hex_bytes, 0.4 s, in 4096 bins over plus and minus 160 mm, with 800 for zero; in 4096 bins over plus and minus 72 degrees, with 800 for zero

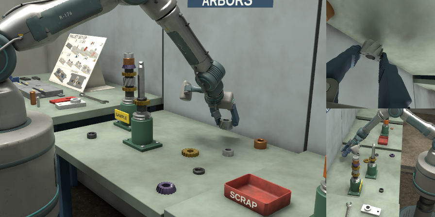R 209 402 1341, 24 77 59, -93 1 37, 49. Base. Camera 473, 0 26 97, 100 0 0

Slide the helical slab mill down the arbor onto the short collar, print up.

6E5A2F45665881B5F190C800800800
